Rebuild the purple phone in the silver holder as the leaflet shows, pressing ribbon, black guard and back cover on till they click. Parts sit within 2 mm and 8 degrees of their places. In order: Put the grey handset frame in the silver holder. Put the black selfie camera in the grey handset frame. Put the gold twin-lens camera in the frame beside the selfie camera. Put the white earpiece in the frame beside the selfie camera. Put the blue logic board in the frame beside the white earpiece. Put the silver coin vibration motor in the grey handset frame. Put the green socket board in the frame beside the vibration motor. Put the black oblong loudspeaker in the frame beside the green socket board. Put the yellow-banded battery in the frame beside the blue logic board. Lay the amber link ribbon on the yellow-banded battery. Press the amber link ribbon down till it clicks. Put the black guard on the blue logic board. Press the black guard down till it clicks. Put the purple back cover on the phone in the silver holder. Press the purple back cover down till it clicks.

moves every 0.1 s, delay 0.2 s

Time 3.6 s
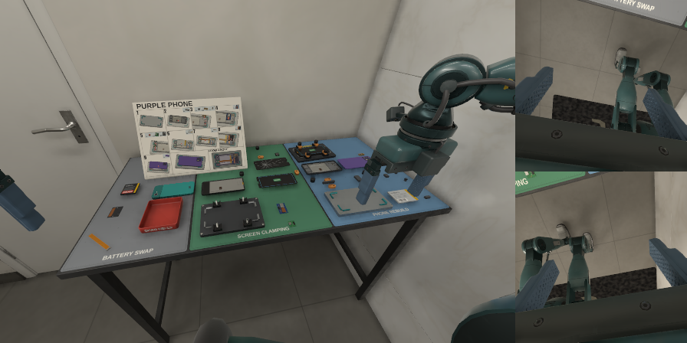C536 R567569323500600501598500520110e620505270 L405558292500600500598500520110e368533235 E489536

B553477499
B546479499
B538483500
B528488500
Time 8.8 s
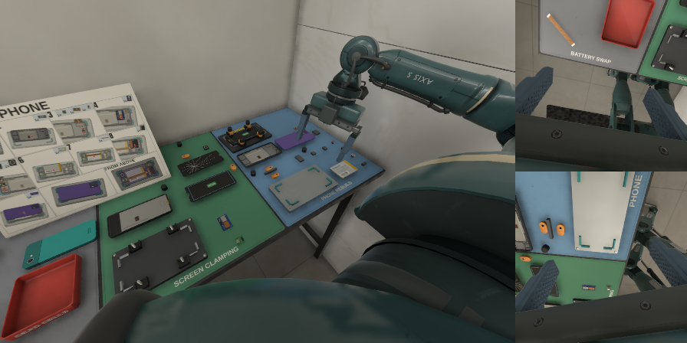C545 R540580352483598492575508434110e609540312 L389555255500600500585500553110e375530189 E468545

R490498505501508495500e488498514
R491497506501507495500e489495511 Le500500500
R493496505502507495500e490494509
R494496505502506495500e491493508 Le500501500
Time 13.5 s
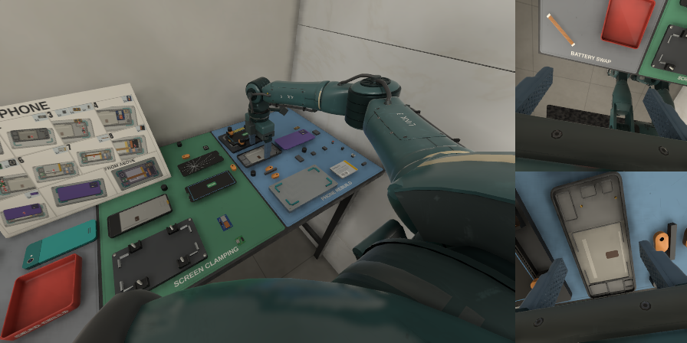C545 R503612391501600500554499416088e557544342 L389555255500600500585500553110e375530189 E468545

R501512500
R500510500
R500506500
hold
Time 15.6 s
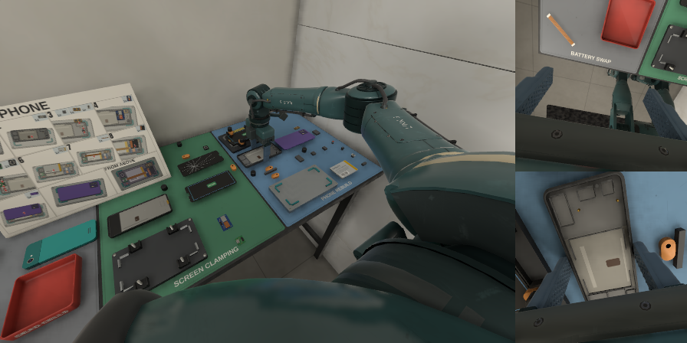C545 R503617391501600500554499416075e557545341 L389555255500600500585500553110e375530189 E468545

R520487478
R529493469
R532498465
R532501465499501500500
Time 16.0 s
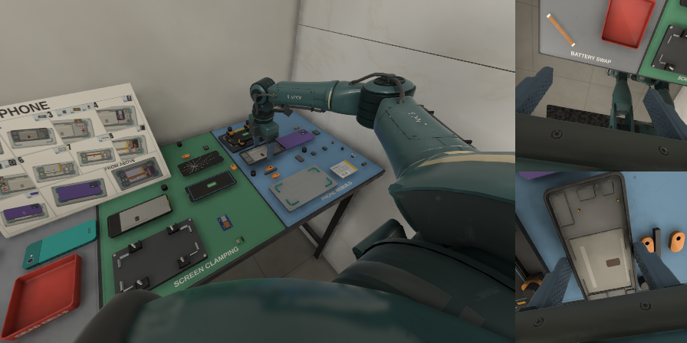C545 R507611387501600500554500416075e565542340 L389555255500600500585500553110e375530189 E468545

R529502467
R524502472
R519501478e523496487
R514500484500501500500
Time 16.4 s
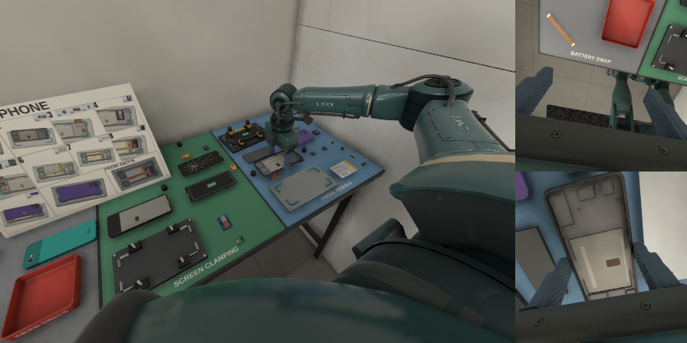C545 R520610372500600500553500415075e583541333 L389555255500600500585500553110e375530189 E468545

R510500489
hold
hold
R500500500
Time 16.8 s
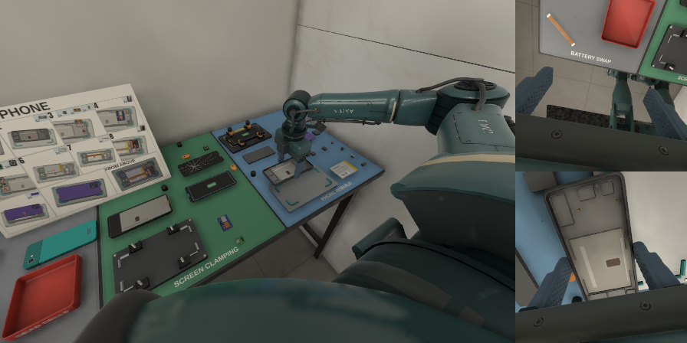C545 R527611365500600501552500415075e591541329 L389555255500600500585500553110e375530189 E468545

hold
hold
hold
R509502490
R517504480
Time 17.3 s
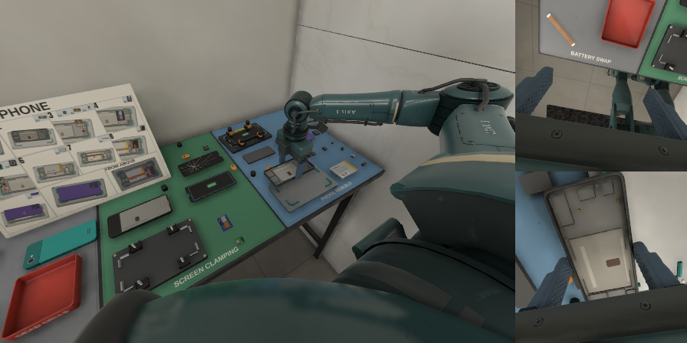C545 R527611365500600500552500415075e591541329 L389555255500600500585500553110e375530189 E468545

R521506476500500501500
R520505478
R515504484499500500500
R510503489
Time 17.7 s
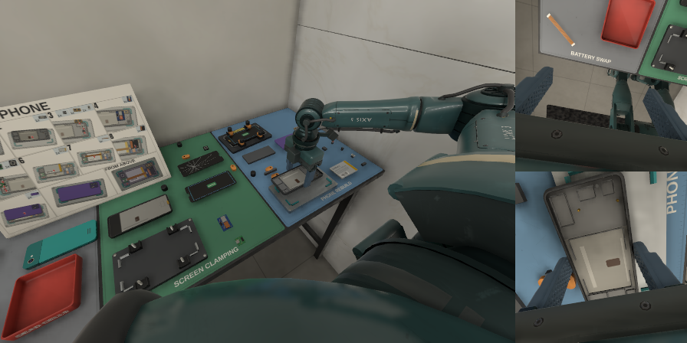C545 R534613357500600501552501415075e598541324 L389555255500600500585500553110e375530189 E468545

R505504494
R501506498
R499506500
R500505501
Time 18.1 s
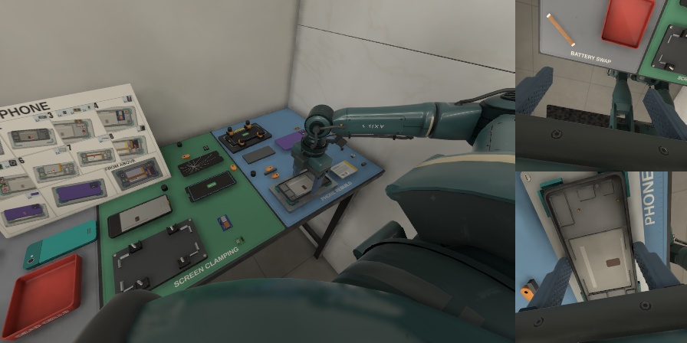C545 R538615353500600500552500415075e603541319 L389555255500600500585500553110e375530189 E468545

R500504500
R500503500500500500500
hold
hold
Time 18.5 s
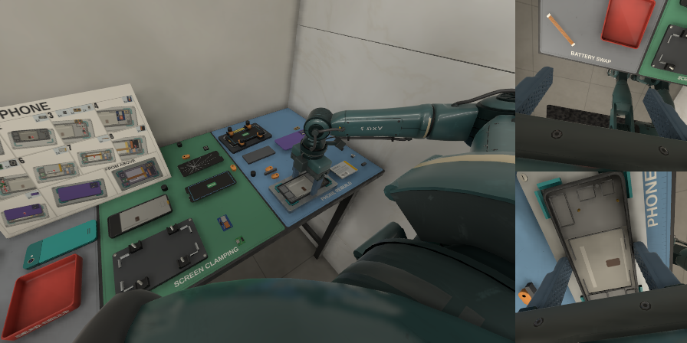C544 R538616353500600500552500415076e602541320 L389555255500600500585500553110e375530189 E468545

R500501500500500500513
hold
hold
hold
R500500500
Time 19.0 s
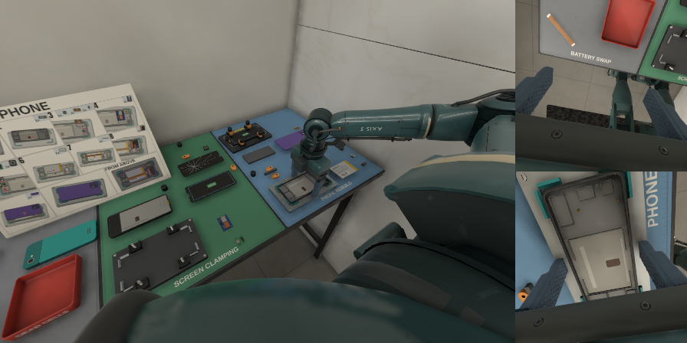C545 R538616353500600500553500415088e602541320 L389555255500600500585500553110e375530189 E468545

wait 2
R502491501
R506481502500500500460
R519479507500500501460
R534483512499499500460
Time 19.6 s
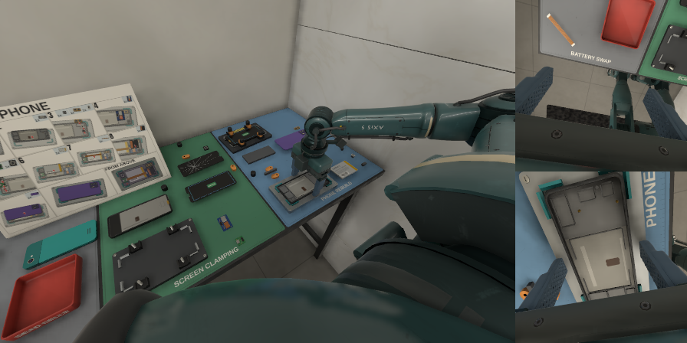C545 R539614353500600500552500415088e603541319 L389555255500600500585500553110e375530189 E468545

R544487516500500500460
R547488517500500500460
R544489516500500500463
R539491514
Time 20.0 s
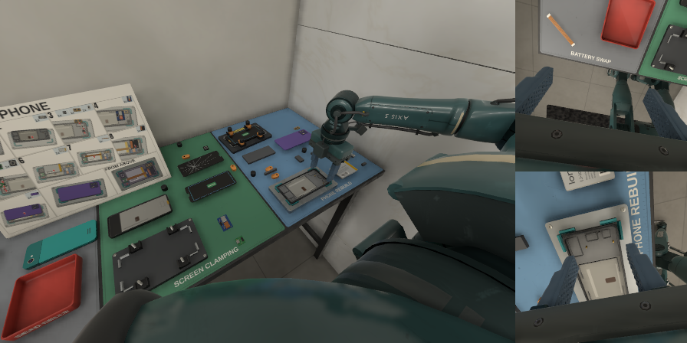C545 R554607359500600500553500415055e609539312 L389555255500600500585500553110e375530189 E468545

R531494512
R522496508
R511497504
R504499501
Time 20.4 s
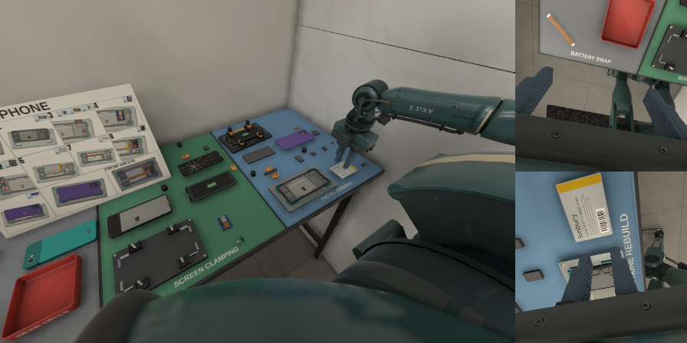C545 R570603365499600500553500415022e614539305 L389555255500600500585500553110e375530189 E468545

hold
hold
hold
B505496500
B514488500
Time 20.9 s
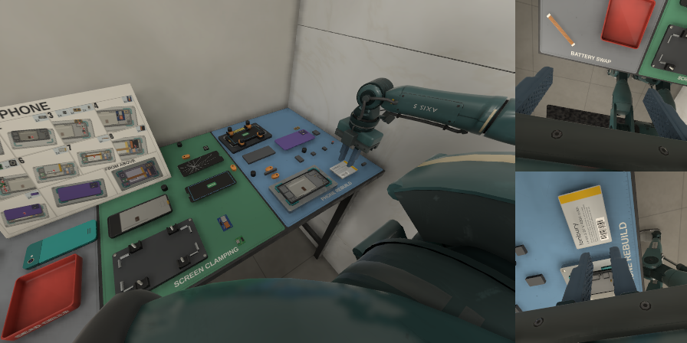C545 R571603365500600500553500415022e614538304 L389555255500600500585500553110e375530189 E468545

B524479500
B532473500
B536470499
B537470499
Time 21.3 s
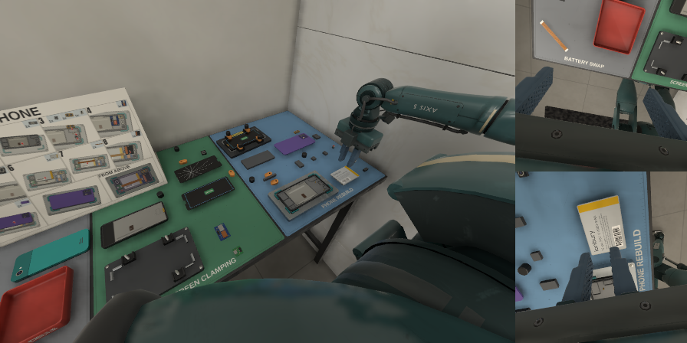C544 R571603365500600500553500415022e614538302 L389555255500600500585500553110e374530187 E468545

B534472500
B527477500
B518485500
B508493500
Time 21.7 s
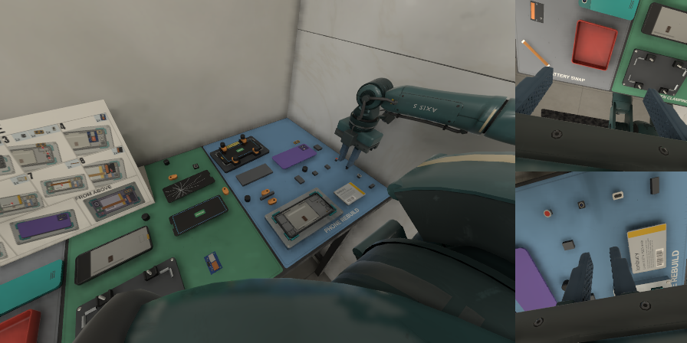C545 R571603365500600500553500415022e614538302 L389555255500600500585500553110e374530186 E468545

hold
hold
hold
hold
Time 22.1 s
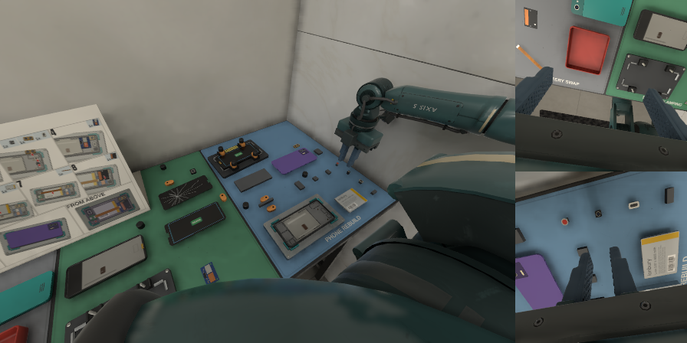C544 R571603365500600500553500415022e614538304 L389555255500600500585500553110e375530189 E468545

hold
hold
R506507503
R511514506
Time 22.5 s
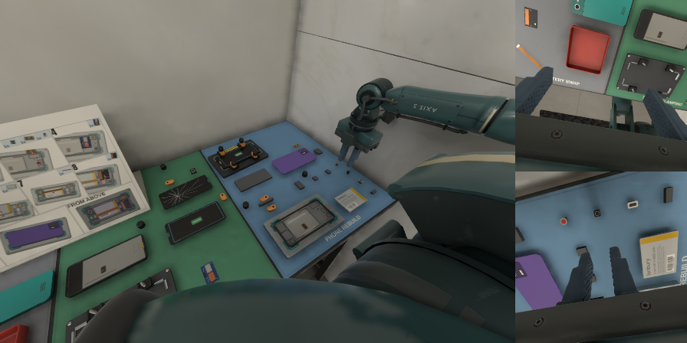C545 R571603365500600500553500415022e614538304 L389555255500600500585500553110e375530189 E468545

R515519508
R516520508
R513517507
R509512504
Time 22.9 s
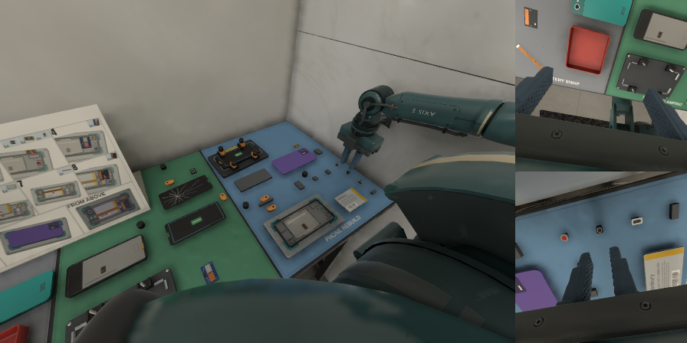C545 R576609367500600500553500415022e614539305 L389555255500600500585500553110e375530189 E468545

R504506502
hold
hold
hold
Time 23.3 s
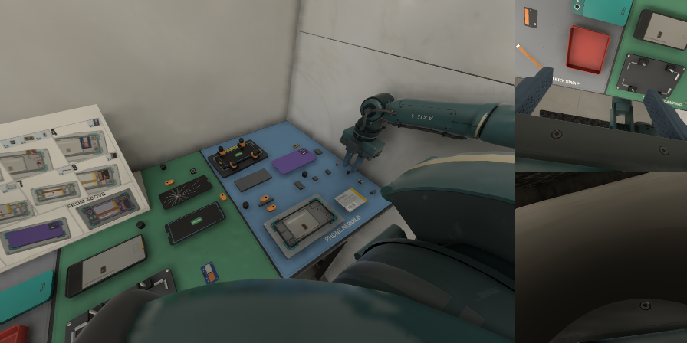C545 R579613369500600500553500415022e614539305 L389555255500600500585500553110e375530189 E468545

R502505500500501500500
R504509501500502500500
R503510501
R500508500
hold
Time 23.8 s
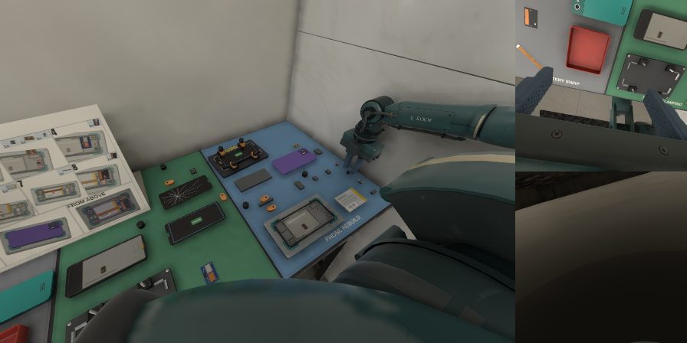C545 R580616369500600500551500414022e613539306 L389555255500600500585500553110e375530189 E468545

hold
hold
R501501500
R500501500500500500485
R500501500
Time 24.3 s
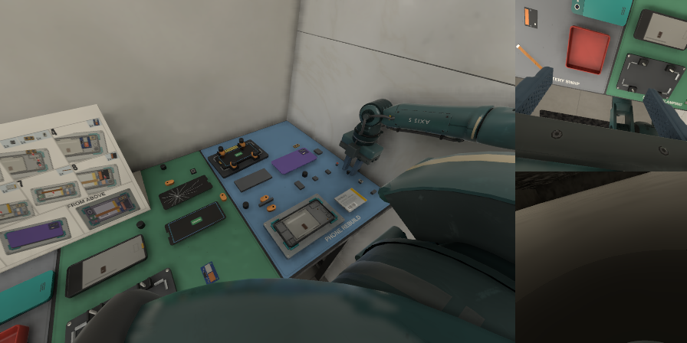C545 R580617369500600500551500414022e613539306 L389555255500600500585500553110e375530189 E468545

hold
hold
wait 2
R500490499
R498482496
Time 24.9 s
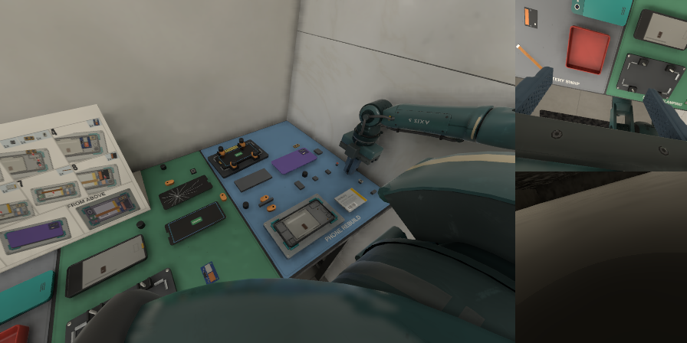C545 R580618369500600500551500414008e613539306 L389555255500600500585500553110e375530189 E468545

R489482484
R480488470
R474493460
R472497456
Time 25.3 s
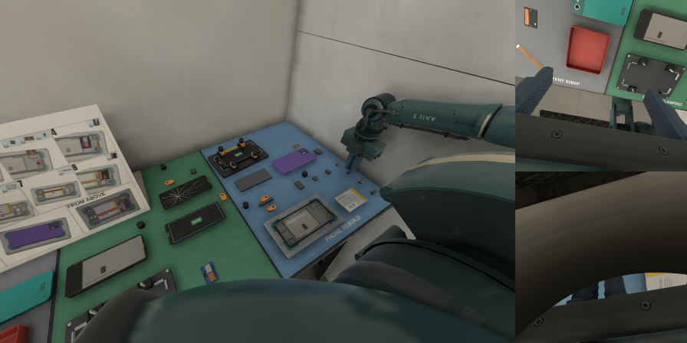C545 R578612366500600500551500414008e615538304 L389555255500600500585500553110e375530189 E468545

R470500454500499500500e507500488
R470501455e505501490
R471500456
R474500458
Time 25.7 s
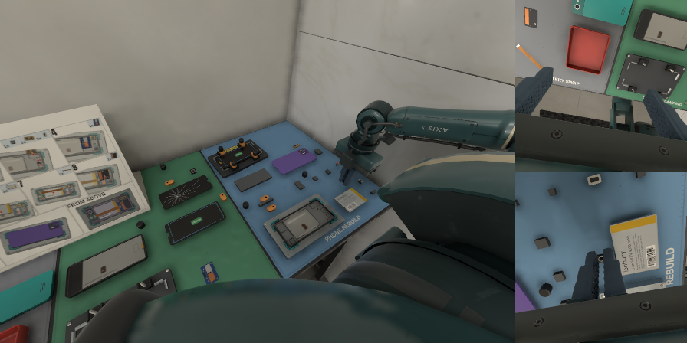C545 R566610348500600501552500414008e618537297 L389555255500600500585500553110e375530189 E468545

R477502464
R481504472499499501500
R487506481
R492507488
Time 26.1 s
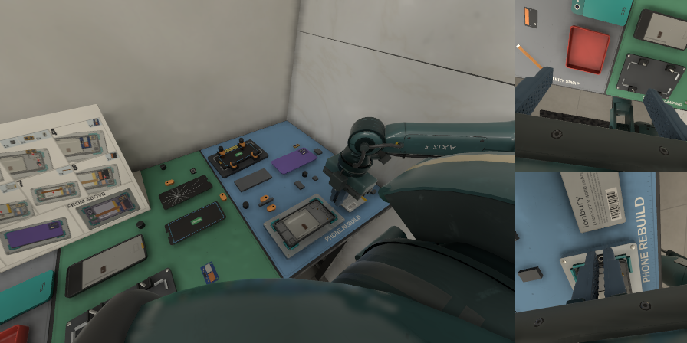C545 R554611330500600501552500415008e618537296 L389555255500600500585500553110e375530189 E468545

R496505494
R499502498
hold
hold
